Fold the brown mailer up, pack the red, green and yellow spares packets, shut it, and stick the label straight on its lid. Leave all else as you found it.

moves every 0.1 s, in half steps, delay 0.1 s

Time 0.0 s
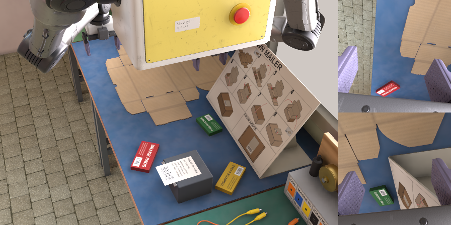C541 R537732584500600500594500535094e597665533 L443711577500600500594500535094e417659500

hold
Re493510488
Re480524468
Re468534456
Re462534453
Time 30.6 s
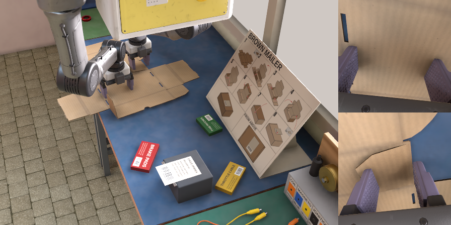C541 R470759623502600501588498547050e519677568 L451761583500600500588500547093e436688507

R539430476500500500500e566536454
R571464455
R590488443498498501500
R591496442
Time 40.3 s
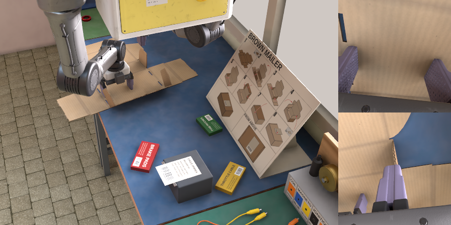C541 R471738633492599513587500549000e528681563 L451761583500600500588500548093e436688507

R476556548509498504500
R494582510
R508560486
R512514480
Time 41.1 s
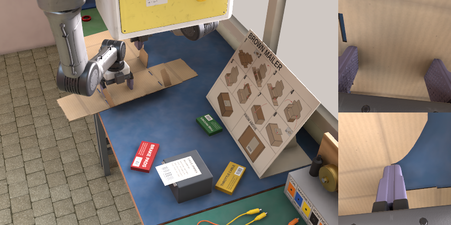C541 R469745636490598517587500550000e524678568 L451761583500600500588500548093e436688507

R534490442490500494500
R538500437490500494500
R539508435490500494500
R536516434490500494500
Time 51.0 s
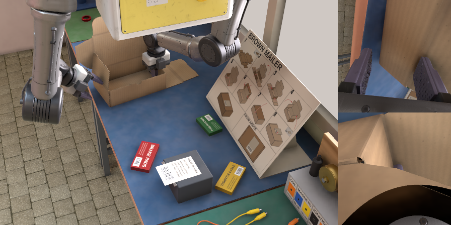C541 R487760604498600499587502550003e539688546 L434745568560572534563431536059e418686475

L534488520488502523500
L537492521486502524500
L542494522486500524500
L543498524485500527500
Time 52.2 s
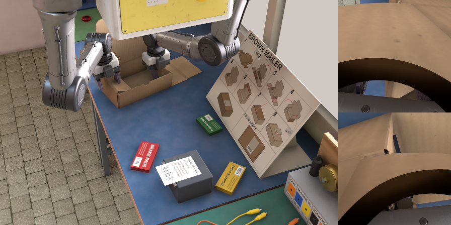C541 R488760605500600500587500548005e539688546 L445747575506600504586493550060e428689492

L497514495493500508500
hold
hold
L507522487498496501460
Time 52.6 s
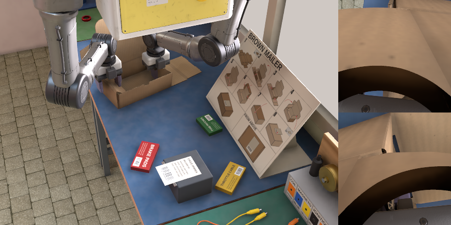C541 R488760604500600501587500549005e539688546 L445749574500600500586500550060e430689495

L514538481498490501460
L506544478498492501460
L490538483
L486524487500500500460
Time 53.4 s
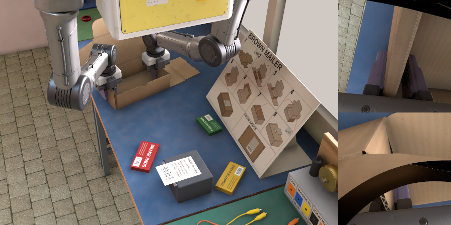C541 R487760604499600502587500550003e539688546 L444757571500600501583500556015e431689493

L505498497
hold
hold
hold
L509504500499506498508
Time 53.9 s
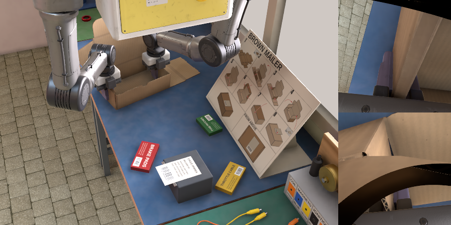C541 R488760605499600501587500550003e539688546 L444757570500600500583500556009e431689492

L509510500
L507512501
L506516499498504501508
L506522499
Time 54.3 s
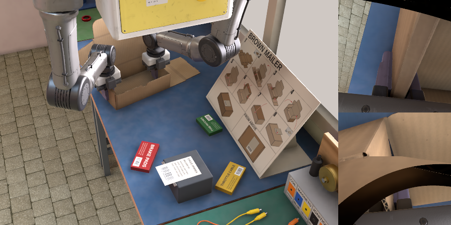C541 R488760605499600502587500550003e539688546 L444757570500600501583500556012e431689492

L505524497498504501508
hold
L504522495498504501508
hold
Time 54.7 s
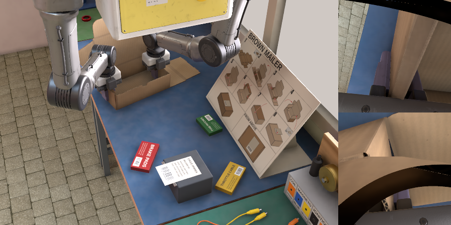C541 R488760605499600502587500550003e539688546 L444758571500600501583500556014e431689493

hold
L505524497
L505526497
hold
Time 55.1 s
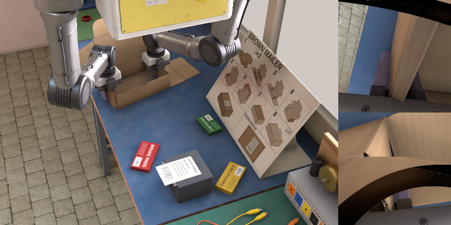C541 R487760605499600502587500550003e540688546 L444758571500600500583500556014e432689493

hold
L505528497
L503530496
hold
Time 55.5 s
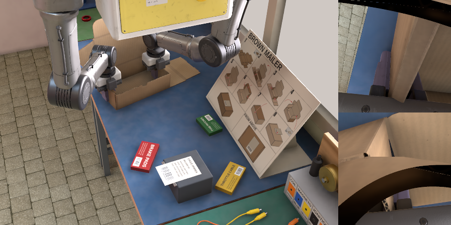C541 R487760605499600502587500550003e540688545 L444759571500600500583500556014e432689493

hold
L494510515500504500510
L489494529
L489490529
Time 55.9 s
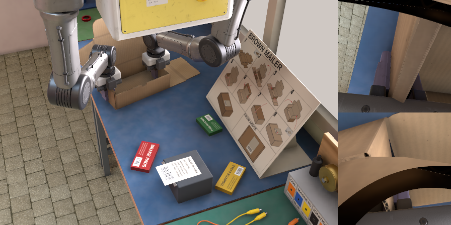C541 R488760605499600502588500548003e539688546 L443758572499600500583501555014e431689494

hold
hold
L502500499499500498497
hold
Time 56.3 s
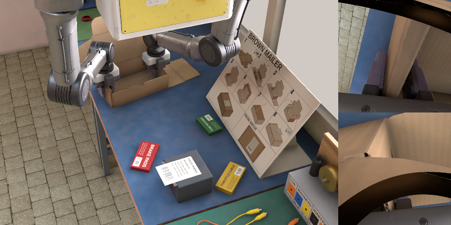C541 R488760605500600502587500549003e539688546 L442757574500600500584500554025e430689497

hold
L501500502500500500496
hold
hold
L493498504500504500490
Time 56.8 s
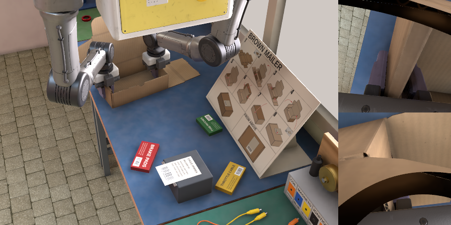C541 R488760605500600502587500549003e539688546 L442757574500600500584501554022e430689497

L485498506500508500490
L489498509502506499493
L496500505502502499493
L502498503500498500495
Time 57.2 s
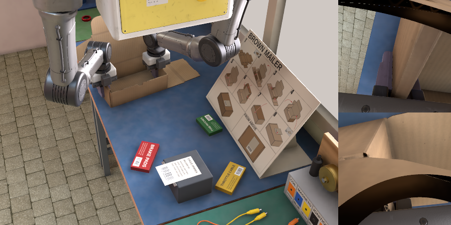C541 R488760605499600502587500548003e539688546 L440757575500600500587500550009e428689497

L500498504
hold
L502500503502496499508
L502506503
L502512503500496500500
L502518503
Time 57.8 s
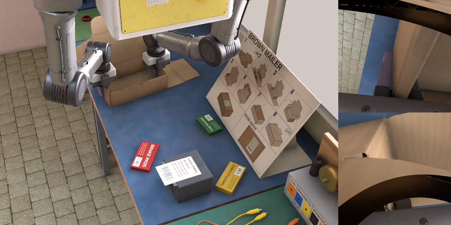C541 R488760605499600502587500549003e539688546 L440757575500600500587500549008e428689497

L502524503
L501522502500496500508
hold
hold
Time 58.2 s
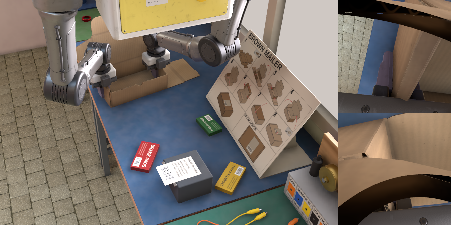C541 R488760605499600502588500548003e539688546 L440758575500600500587500550009e428688497

hold
hold
L503522501
L503526501
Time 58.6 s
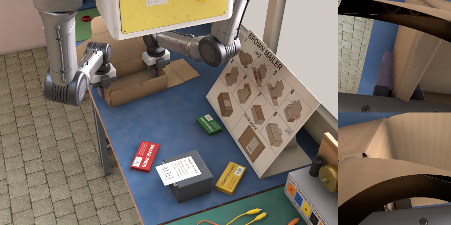C541 R488760605499600502588500548003e539688546 L440758575500600500587500550009e428689497

hold
hold
L503528501
L503530501
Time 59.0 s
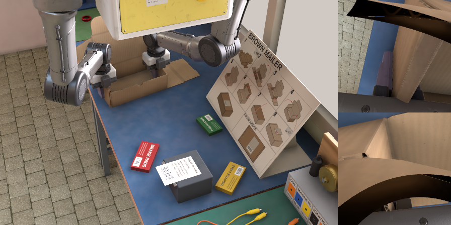C541 R488760605499600502588500548003e539688546 L440759575500600500587500550010e428689497

hold
hold
L513510486500498500514
L523494471
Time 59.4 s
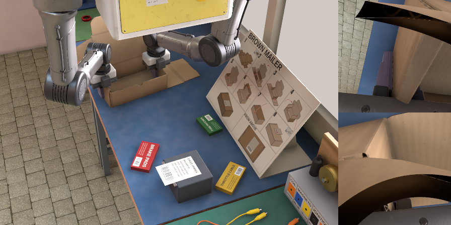C541 R488760605499600502588500548003e539688546 L440759575500600500587500550010e428689498

L524492473
L512496489
hold
hold
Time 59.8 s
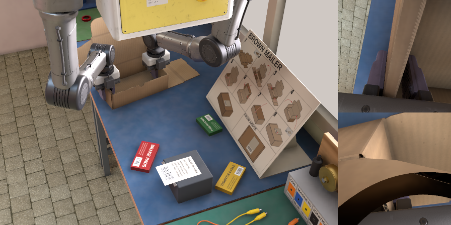C541 R488760604499600502587500550003e540688545 L443757571500600500586500551024e430689494

hold
L499500498
hold
hold
L496500493500500500490
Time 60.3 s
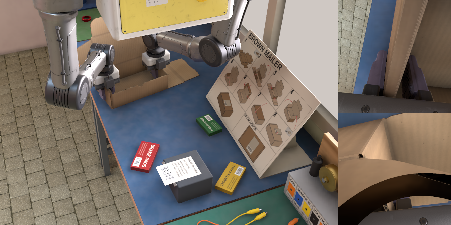C541 R488760604499600502587500550003e539688545 L443757571500600500586500551024e430689493

L493500488500498500490
L493502488500498500476
L497502495
hold
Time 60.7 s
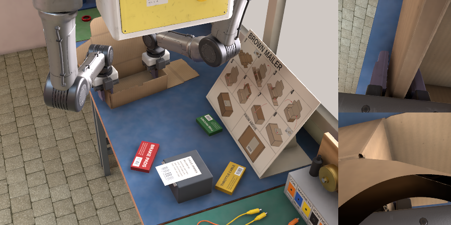C541 R488760604499600502587500550003e539688546 L442757569500600500586500552015e429689492

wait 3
L500506500500498500497
L500514500
L500520500
L500526500500498500508
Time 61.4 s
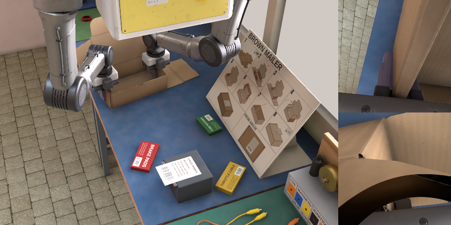C541 R488760604499600502587500550003e539688546 L442757569500600500586500551008e429689492

hold
L502520499499498498508
hold
hold
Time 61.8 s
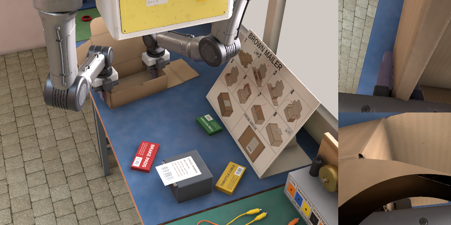C541 R487760604499600502587500550003e539688546 L442758569500600500586500551009e429689492

L502522499
L502526499500498500500
hold
hold
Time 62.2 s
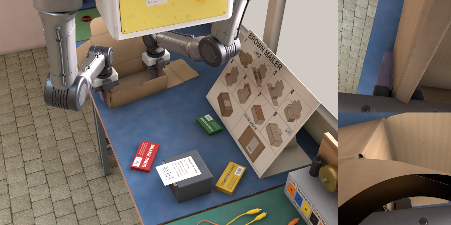C541 R487760604499600502587500550003e539688546 L442759569500600500586500551009e429689492

L502526499
L502530499
hold
hold
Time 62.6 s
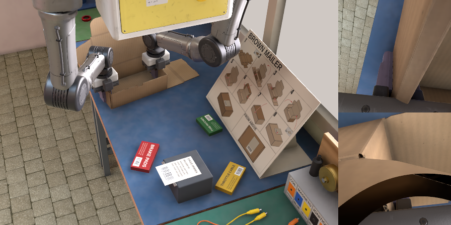C541 R487760604499600502587500550003e539688546 L442759569500600500586500551009e430689492

L501532497
L500534496
hold
hold
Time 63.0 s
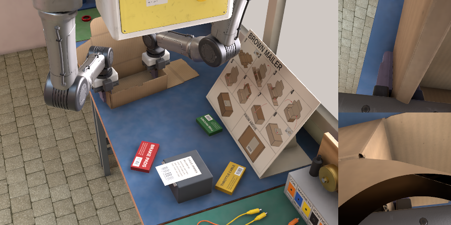C541 R487760604499600502587500550003e539688545 L442759569500600500586500551009e430689492

R503502496496498497510 L501512497
R503498496 L499494498500500500500
R504492495 L499492498
R503486496 L500496500500500500500
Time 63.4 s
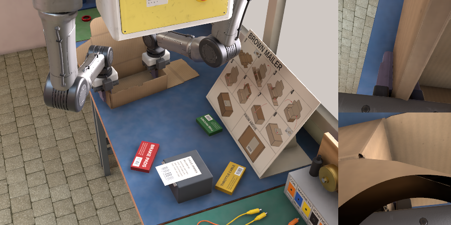C541 R488760604500600501586500550007e540688545 L442758569500600500586500551009e429689492

R503490496 L501498502
R503496494
hold
hold
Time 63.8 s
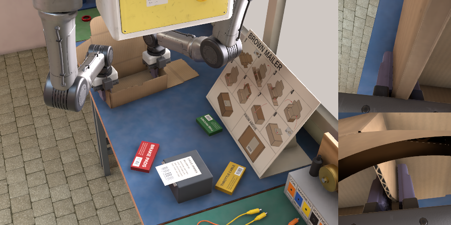C541 R488758603500600500586500550013e541688544 L442757569500600499586500551009e429689492

R501502502
hold
hold
R500500500
R500500500500500500497
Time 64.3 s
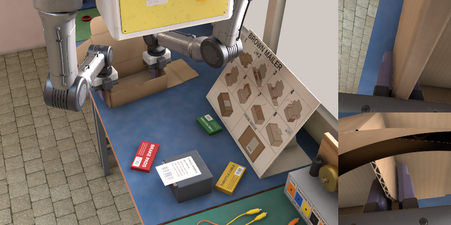C541 R489758603500600500586500550013e541688544 L442757569500600500586500551009e429689492

hold
hold
hold
R500500500500500500497
hold
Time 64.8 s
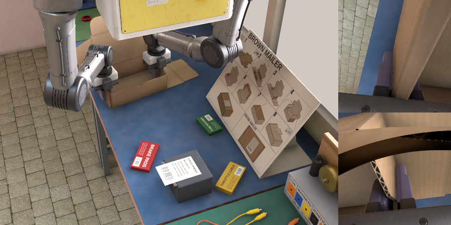C541 R489758603500600500586500550006e541688544 L442757569500600500586500551009e429689492

R500502500500500500497
hold
hold
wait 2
R500500500500500500507
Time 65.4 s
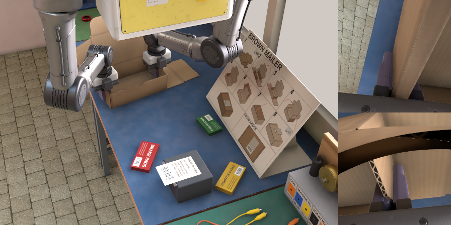C541 R489758603500600500586500551003e541688544 L442758569500600500586500551009e429689492

R500504500
R498512501
R498518501
R498524501
R500520500
hold
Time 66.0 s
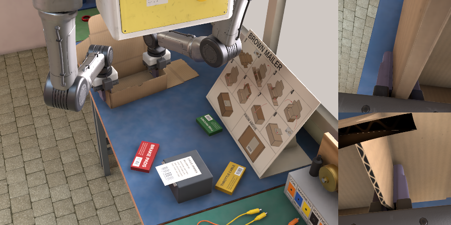C541 R488760603499600500586501551003e540688545 L442758569500600500586500551009e429689492

R501512497
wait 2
R502506499499500498510
R500500500
R500492500
R500486500
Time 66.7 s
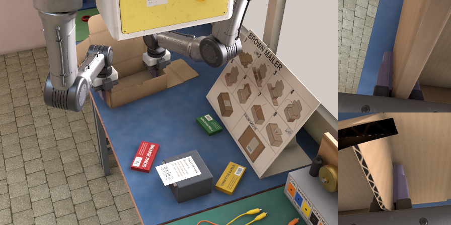C541 R488760603500600500586500551007e540688545 L442758569500600500586500551009e429689492

R500490500
hold
hold
hold
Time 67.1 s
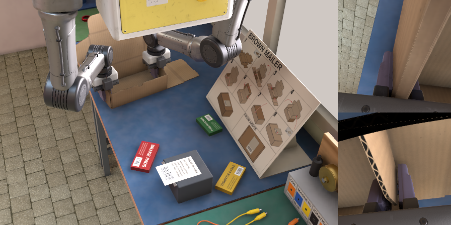C541 R488758603500600500586500551013e540688545 L442758569500600500586500551009e429689492

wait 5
R499502498500500500487
hold
R500500500
hold
hold
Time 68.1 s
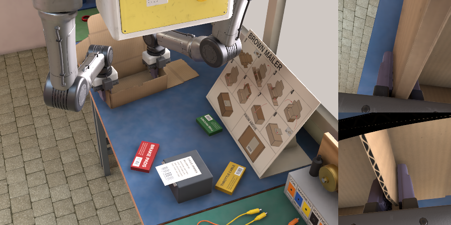C541 R488758603500600500586500551008e540688545 L442758569500600500586500551009e429689492

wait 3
R500504500
R500510500
R500514500
R500518500
hold
hold
R500518500500500500506
R500520500
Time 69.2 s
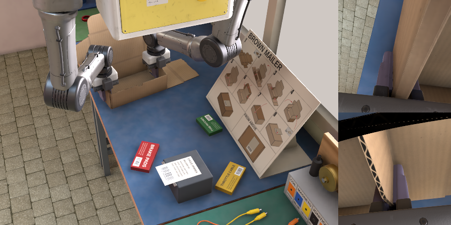C541 R488758603500600500586500551003e540688545 L442758569500600500586500551009e429689492

R500522500
R499526498
R499528498
R501528497500500500506
R501524497
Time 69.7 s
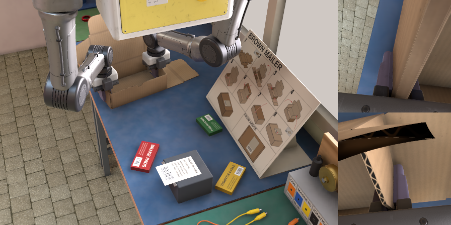C541 R488760604499600501586500551003e540688545 L442758569500600500586500551009e429689492

hold
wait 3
L499506498
L499514498
L499520498
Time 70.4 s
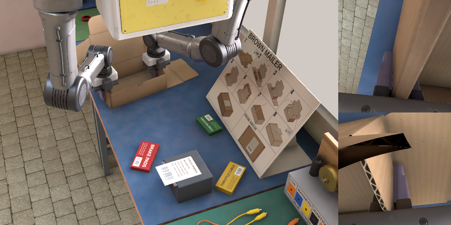C541 R488760604499600501586500551003e540688545 L442758569500600500586500551009e429689492

L499524498
hold
L500520496
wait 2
R502512495496500497490 L499510498500500500490
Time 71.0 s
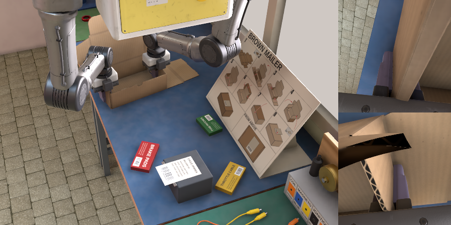C541 R488760604499600501586500551003e540688545 L442759569500600500586500551009e429689492

R502508495 L500500500
R502506495 L500498500
hold
hold
hold
